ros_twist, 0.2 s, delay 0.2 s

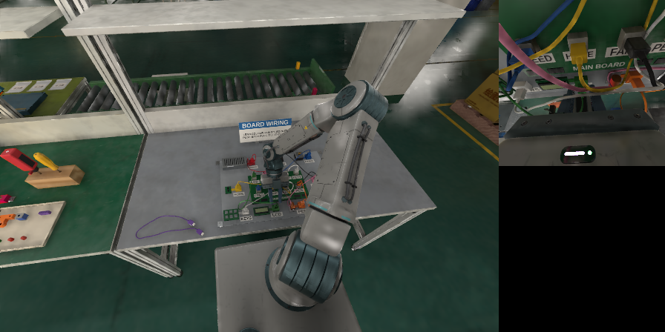R 363 -37 48, -55 0 -84, -2 -100 2, 27. Base. Camera -3 138 801, 60 -10 -79, -16 -99 0

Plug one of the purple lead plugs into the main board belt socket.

twist: {linear: {x: 0.021, y: 0.004, z: 0.077}, angular: {x: 0.00, y: -0.04, z: 0.59}}
gripper: {position: 0.027}
cmd_vel: {linear: {x: 0.000, y: 0.000}, angular: {z: 0.00}}
